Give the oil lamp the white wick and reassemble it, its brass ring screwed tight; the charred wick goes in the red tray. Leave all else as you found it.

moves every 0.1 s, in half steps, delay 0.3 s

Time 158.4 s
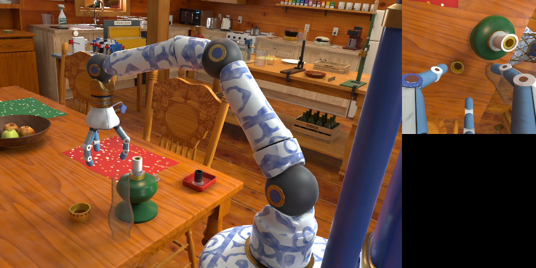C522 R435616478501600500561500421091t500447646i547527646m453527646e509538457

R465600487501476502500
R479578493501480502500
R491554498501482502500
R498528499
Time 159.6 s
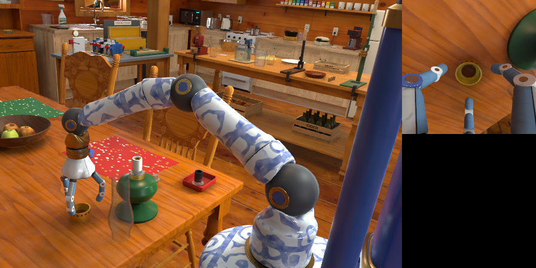C522 R422650474500600500582500443088t500448646i545526646m455526646e496558461

R500510500t500501500i498499500m502499500
Rt500506499i491495498m508495498
Rt500513497i484490495m516491495
R500500500t500518495i479487493m521488493
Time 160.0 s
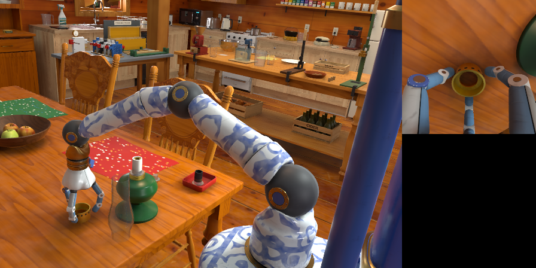C522 R422657474500600500582500443060t500463646i534519646m467519646e495561462

hold
hold
R502472501m517490494
R505438503
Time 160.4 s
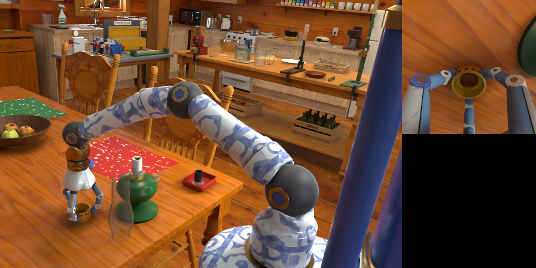C522 R422657474500600500582500443053t500465646i530518646m471517645e495561462

R516408506500498500500
R529392508500496500500
R544384515500494500500
R555386518500494500500
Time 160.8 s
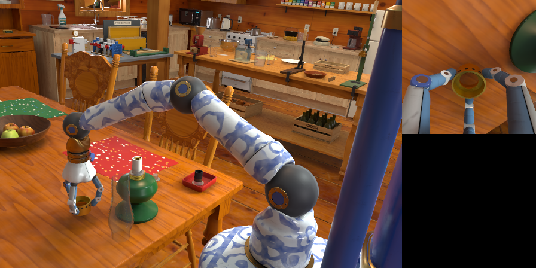C522 R423646474500600500582500443053t500465646i530518646m471517645e499554461

R562394520499494498500
R569400522499492498500
R580408527499492498500
R589420529499494498500
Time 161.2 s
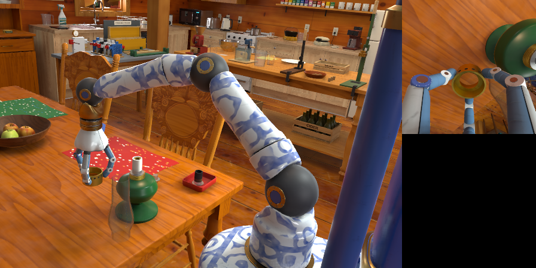C522 R434622478499600501585501447053t500465646i530518646m471517645e512538460

R589450529499494498500
R585480528
R562508522499496498500
R537526512
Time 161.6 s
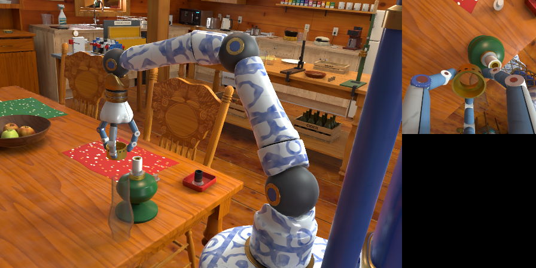C522 R453605484499600501587501451053t500465646i530518646m471517645e528526457

R516520506
R505506503
hold
hold
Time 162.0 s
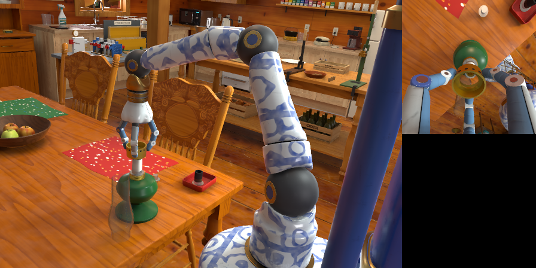C522 R462609487500600500588501453053t500465646i530518646m471517645e535523457

R500520500
R502542499
R500552500
R500552500
R499542498
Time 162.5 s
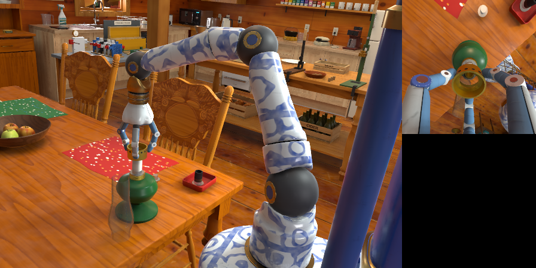C522 R462613487500600500588500453053t500465646i530518646m471517645e534525458

R499528498
R500520500
R501516502500504500500
R500510500500526500500
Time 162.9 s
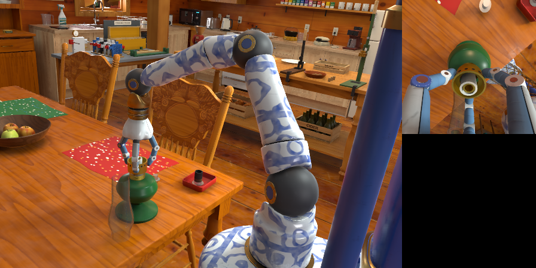C522 R462622487500600500588500453053t500465646i530518646m471517645e532527461

R500504500500552500500i481487493m517489494
R500504500498576501500
R500504500498596501500
R500504500499604498500
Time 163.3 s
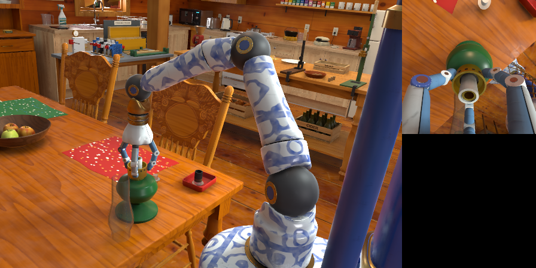C522 R462624487500600500578500437053t500465646i531518646m471517645e531527460

R500504500499606498500
R502504499500604500500
R501504498500606500500
R501504498498606499500
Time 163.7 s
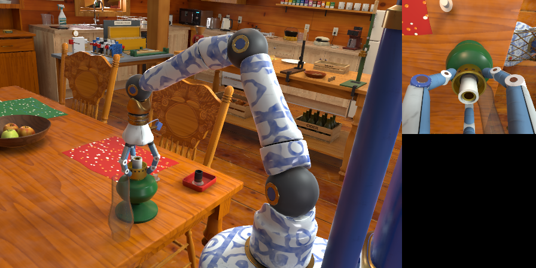C522 R462624487500600500524500403053t500465646i531517646m471517645e528525455

R501502498498606499500
R502502499499606498500
R501502498500604500500
R501502498500604500500
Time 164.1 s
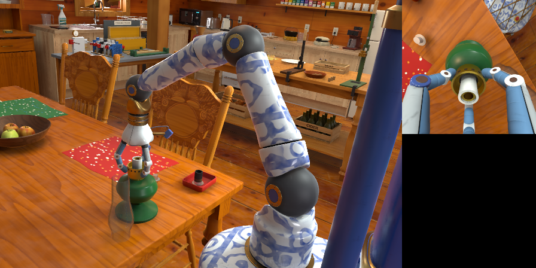C522 R462624487500600500448500415053t500465646i530517646m471517645e525524450

R501502498498604499500
R501502498498604499500
R501502498498606501500
R501502498500606500500
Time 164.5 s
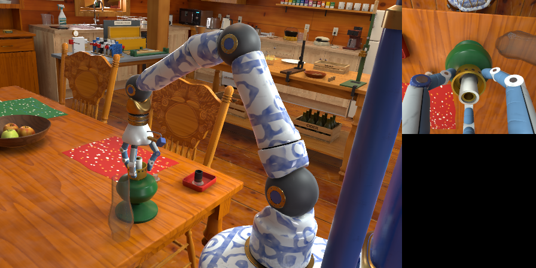C522 R462624487500600501403500476053t500465646i530518646m470517646e522523446

R501502498500604500500i483486493
R501502496498606501500
R501502496498606501500
R501502496498606501500
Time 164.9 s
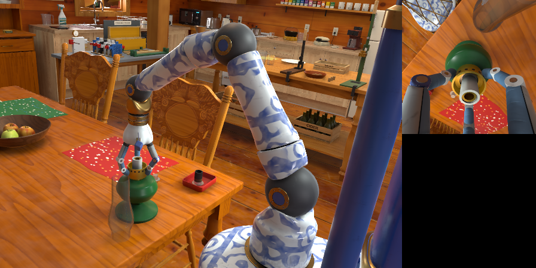C522 R462624487500600501415500552053t500465646i530518646m471517646e519522442

R499502496498606501500
R499502498498604501500e489500491
R499500498500604500500
R499500498500604500500
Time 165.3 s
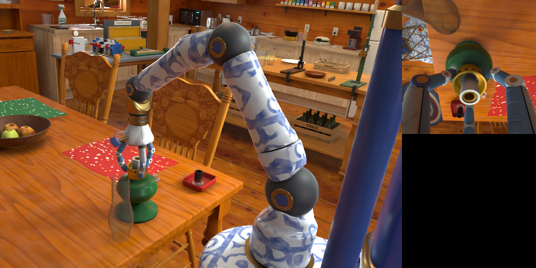C522 R462624487500600500477500597053t500466646i531518646m471518646e516523439

R499500498500604500500i481487492m516488494
R499500498500604500500
R499500498500602500500
R499500498500602500500
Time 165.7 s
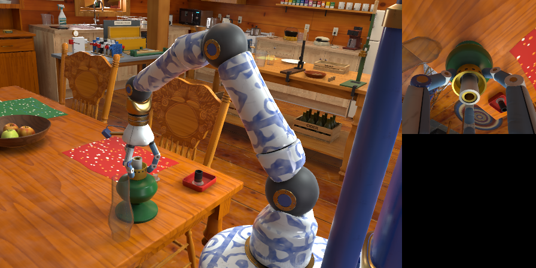C522 R462624487500600500561500579053t500465646i531517646m471518646e513523436

R499500498500604500500
R499500498500604500500
R502500499499602498500
R502500499499588498500
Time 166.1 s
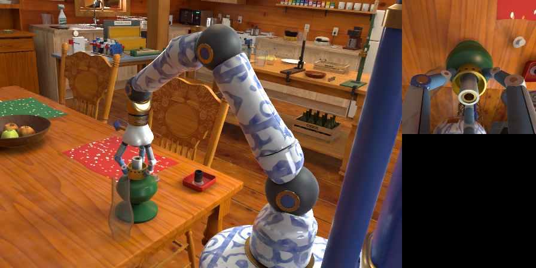C522 R462624487500600500597500522053t500465646i531517646m471517646e509524432

R500500500500566500500
R502500499500536500500
hold
hold
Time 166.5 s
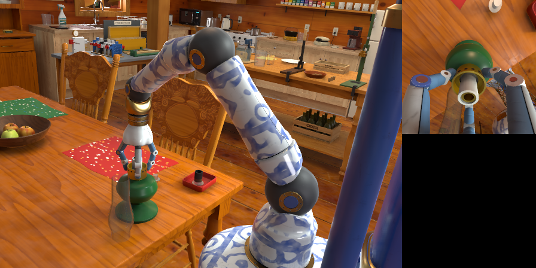C522 R462624487500600500589500455053t500465646i531517646m471517646e506525428

R500502500t500512497i485491495m512492496
R500504500t500504499i495497499m504497499
Rt500499500i501500500m500501500
Rt500499500i501500500m499501500
Rt500499500i502501500m499501500
R500502500500496500500t500498500i502501500m498501500
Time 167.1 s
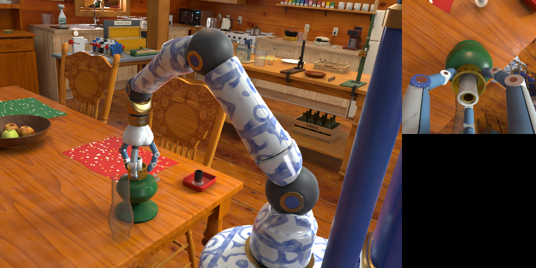C522 R462625487500600500584500446055t500463646i532517646m470517646e506525428

R500500500500474500500t500495500i504503500m495503500
R500498500500448500500
R500498500500422500500
R500498500501404502500m498501500
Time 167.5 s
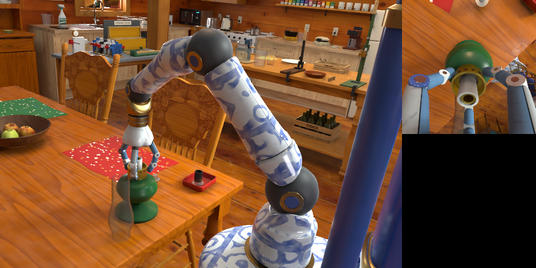C522 R462625487500600500588500453061t500460646i534519646m468519646e506525429

R500498500501398502500
R500498500500398500500m499501501
R500500500500396500500
R500500500501396502500
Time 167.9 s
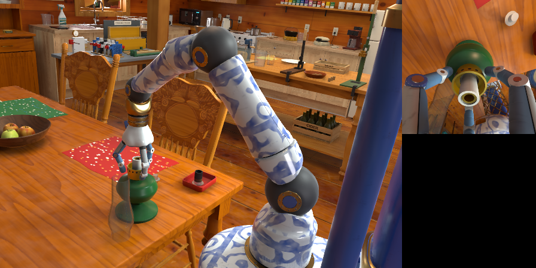C522 R462625487500600500598500518068t500458646i536520646m464520646e509524432

R500498500501396502500
R500498500500396500500
R500500500500398500500
R501500502500396500500
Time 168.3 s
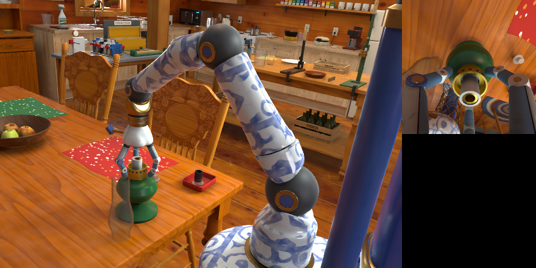C522 R462625487500600500549500587068t500457646i536520646m463521647e513523436

R501498502500398500500
R498498501500396500500
R500500500500396500500
R500500500500396500500
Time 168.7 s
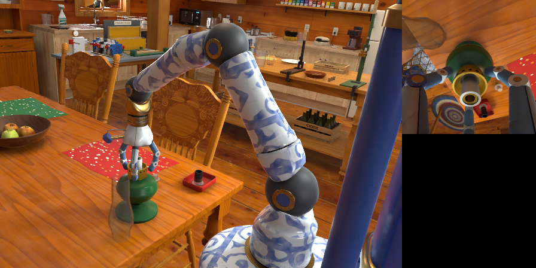C522 R462625487500600500482500598068t500457646i536520646m463521647e516522439

R500498500500398500500
R500498500500396500500
R500500500500396500500e519502524
R500500500498398501500
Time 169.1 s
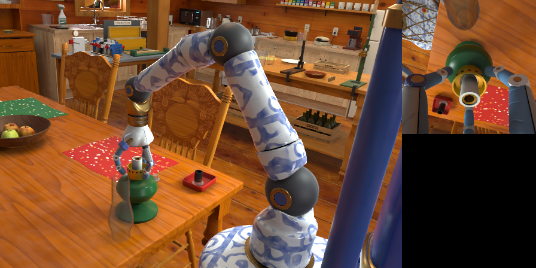C522 R462625487500600501418500557068t500457646i536520646m463521647e518522443

R500500500500398500500
R500500500500396500500
R500500500500396500500
R500500500500396500500
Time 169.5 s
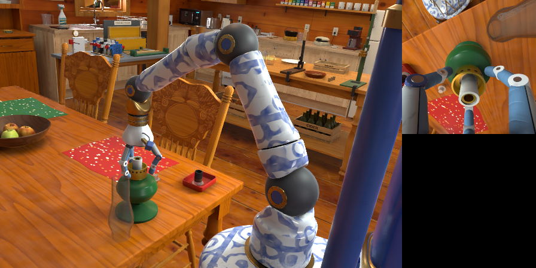C522 R462625487500600500402500482068t500457646i536520646m463521647e522523447

R500498500500396500500
R500498500500398500500
R500500500500398500500
R500500500501396502500
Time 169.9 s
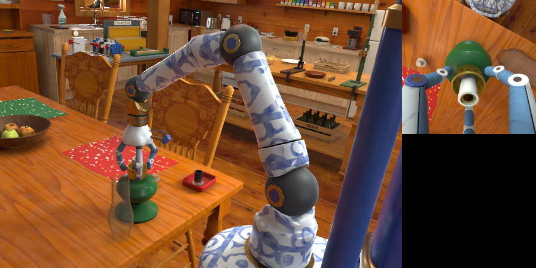C522 R462625487500600500452500412068t500457646i536520646m463521647e525524452

R500498500501398502500
R500498500500398500500
R500500500502396499500
R500500500502400499500
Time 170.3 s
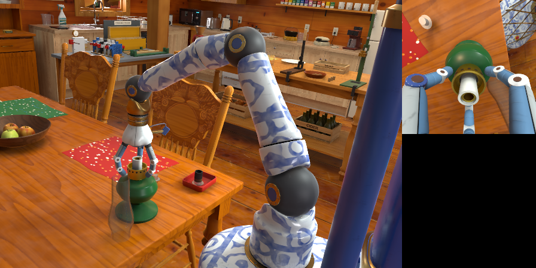C522 R462625487500600500518500402068t500457646i536520646m463521647e528525456

R500500500500414500500
R500500500500432500500
R500500500500462500500
hold
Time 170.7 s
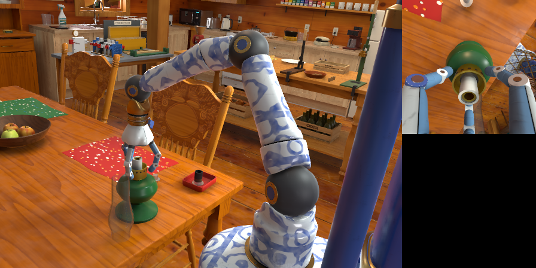C522 R462625487500600500583500444068t500457646i536520646m463521647e531527461

R500500500
hold
Rt500502500i498499500m502498500
Rt500508500i496498500m504497500
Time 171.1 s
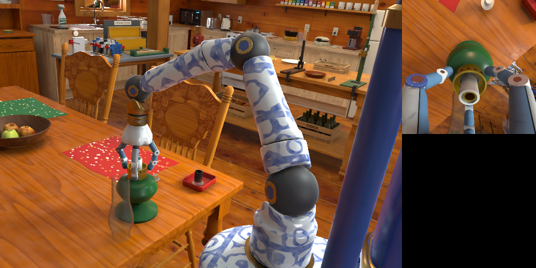C522 R462625487500600500588500453068t500457646i536520646m463521647e532528462

Rt500504500m504497500
R500502500t500504500i496498500m505498500
Rt500504500i496498500m505498500
R500500500t500501500i499500500m501499499
R500500500500502500500t500504499i493496498m506496498
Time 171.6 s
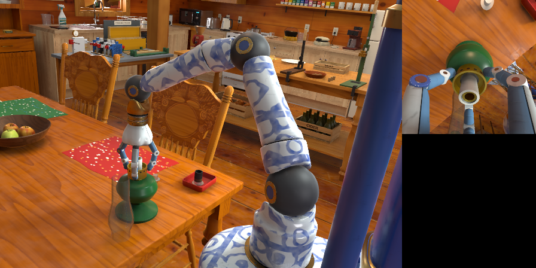C522 R462625487500600500588500453058t500463646i533519646m468518647e531528462

R500500500500516500500t500510497i485492495m514492495
R500502500498536501500t500516495i479488492m521488492
R500502500498568501500
R499500498500596500500
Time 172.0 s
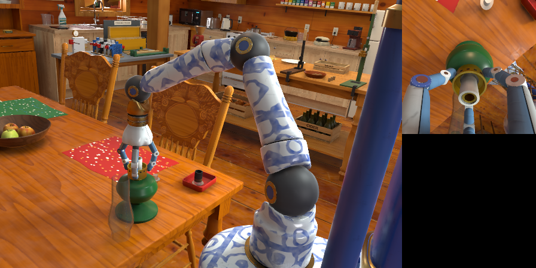C522 R462625487500600500586500449055t500465646i531518646m470517646e531528461

R499500498500606500500m519490493
R502500499500608500500i480490493
R502500499500610500500m518490493
R501500498500612500500
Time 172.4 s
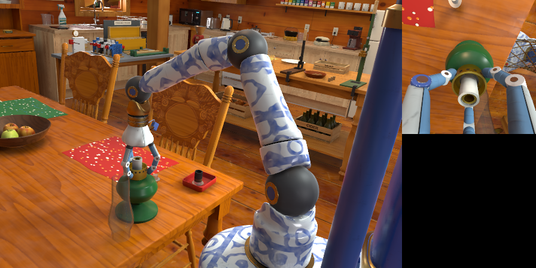C522 R462626487500600500538500408053t500466646i531517646m471517646e529526457

R501500498498612499500
R499500498498610499500
R501500498500608500500
R501500498500608500500
